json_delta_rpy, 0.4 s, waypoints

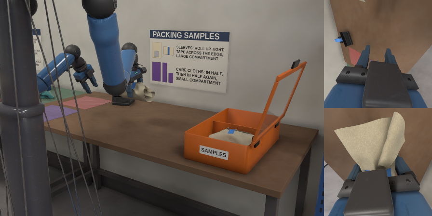R 545 3 183, 19 -1 -98, 98 0 19, 82. L 420 194 204, 50 0 -86, -86 0 -50, 45. Base. Camera -770 -1035 560, 80 53 -27, 55 -83 0

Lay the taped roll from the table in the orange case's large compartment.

{"right": {"position": {"x": -1.1, "y": -0.2, "z": 3.9}, "rotation": {"roll": 0.0, "pitch": -0.1, "yaw": -0.1}, "grip": 0.77}, "left": {"position": {"x": -1.2, "y": -0.3, "z": 0.3}, "rotation": {"roll": 0.0, "pitch": -0.1, "yaw": 0.0}}, "base": {"forward": -3.8, "left": -15.1, "turn_left": 0.0}}
